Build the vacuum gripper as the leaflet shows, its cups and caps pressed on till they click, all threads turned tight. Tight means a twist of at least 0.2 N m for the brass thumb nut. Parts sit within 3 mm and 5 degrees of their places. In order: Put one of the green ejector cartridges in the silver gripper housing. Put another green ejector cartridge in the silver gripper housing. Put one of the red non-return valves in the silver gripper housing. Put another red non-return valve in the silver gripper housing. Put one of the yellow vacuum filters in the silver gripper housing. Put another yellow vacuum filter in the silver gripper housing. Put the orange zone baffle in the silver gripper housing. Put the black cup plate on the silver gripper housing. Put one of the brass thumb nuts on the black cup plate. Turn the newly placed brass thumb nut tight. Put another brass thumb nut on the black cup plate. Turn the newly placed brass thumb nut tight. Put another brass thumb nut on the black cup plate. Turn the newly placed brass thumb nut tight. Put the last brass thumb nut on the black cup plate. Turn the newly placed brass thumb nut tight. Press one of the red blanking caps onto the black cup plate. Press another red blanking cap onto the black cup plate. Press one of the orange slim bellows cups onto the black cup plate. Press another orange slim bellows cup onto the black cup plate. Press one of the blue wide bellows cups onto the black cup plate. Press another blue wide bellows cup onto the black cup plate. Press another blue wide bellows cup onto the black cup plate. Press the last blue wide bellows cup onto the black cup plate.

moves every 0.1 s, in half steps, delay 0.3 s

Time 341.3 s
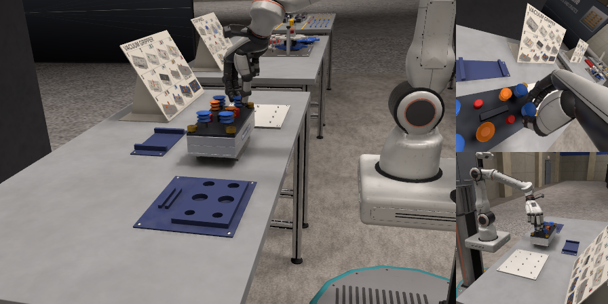C522 R500585569499600499456500590031t521540676i534593678m508592678r486561579l469559572e619496525

Rt500498500i500502500
Rt500498500i500501500
R500490500m500501500r500499501l500499501
R500474500r500498506l501498505
R503450503t500495500i500506500m500506500r500498505l500498505
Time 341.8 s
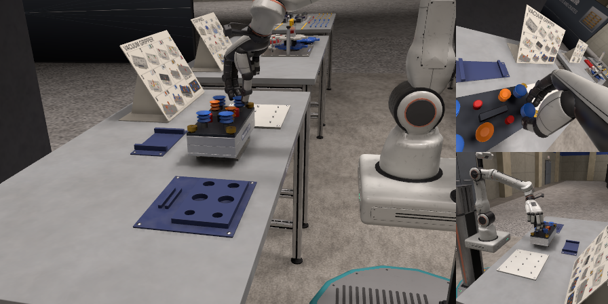C522 R500584569499600500456500590038t521537677i534596678m508596678r486561579l469559572e619496525

R507426506t500490500i500511500m500511500r500498509l501498508
R512414521t500485500i500516500m500516500r500499506l500499505
R521414539t501483500i500517500m500517500r500500505l501500504
R531430561t500484500i500515500m500515500r500500503l501500502
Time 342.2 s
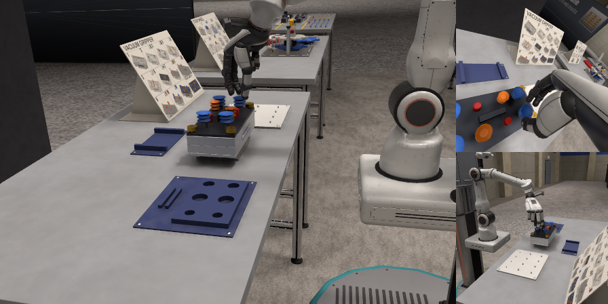C522 R500579569499600500456500590041t521535676i534597678m508598678r486559584l469557576e621496525

R541454576499500498500i500510500r500500503l501500502
R547478585t500495500l500500502
R543496582502500499500r500499502l500500502
R535508566504500499500
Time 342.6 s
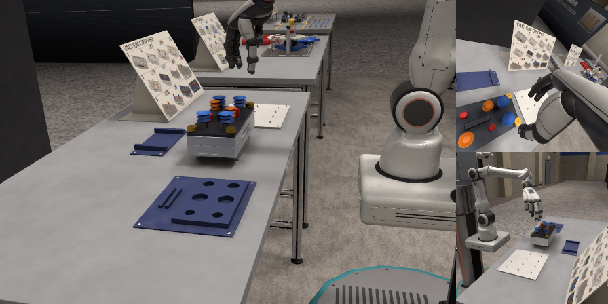C522 R505561577499600499456500590080t521516676i534617678m508618678r486558590l469556582e624497523

R522518541l501499501
R511518519
R505510507
hold
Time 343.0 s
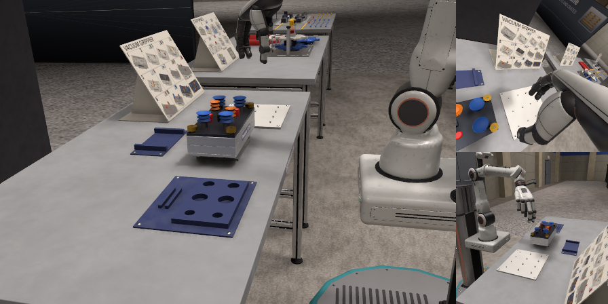C522 R513559594500600499456501590090t521511676i534622678m508622678r486557593l469556584e624497520

hold
hold
hold
hold
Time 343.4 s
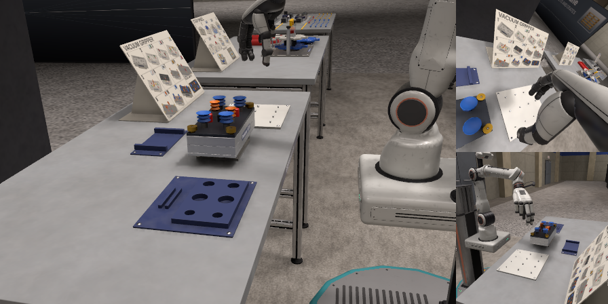C522 R515562597500600500456500590090t521511676i534622678m508622678r486557594l470555585e624497519

hold
hold
hold
hold
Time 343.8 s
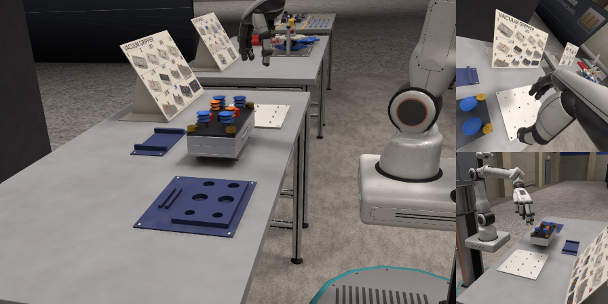C522 R515562597500600500456500590090t521511676i534622678m508622678r486557594l470555585e624497519

hold
hold
hold
hold
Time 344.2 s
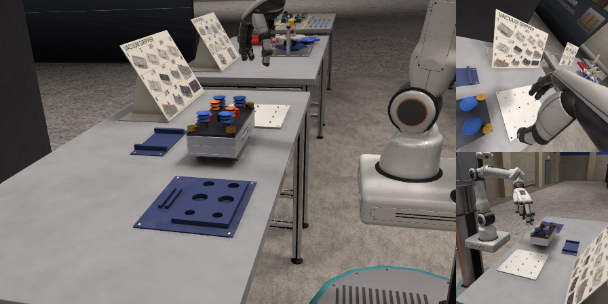C522 R515562597500600500456500590090t521511676i534622678m508622678r486557594l470555585e624497519

done
